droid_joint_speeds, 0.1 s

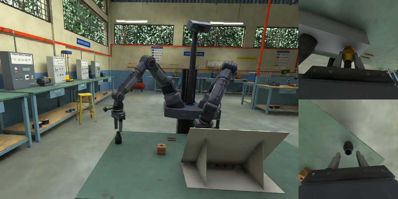R joints 23 46 -33 80 13 45 -5, 418 -551 106, 0 0 -100, -74 -67 0, 50. L joints -19 67 0 79 -1 64 39, 418 -18 99, -47 -12 -88, 25 -97 0, 34. Torso joints 590. Base. Camera 1428 -295 515, -98 -5 -19, -6 100 3

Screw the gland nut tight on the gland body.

[0.00, 0.00, 0.00, 0.01, 0.00, 0.00, 0.00, 0.54, -0.34, 0.31, 0.13, -0.40, -0.81, 0.61, -1.20, 1.00, 0.000, 0.000, 0.000, 0.00]
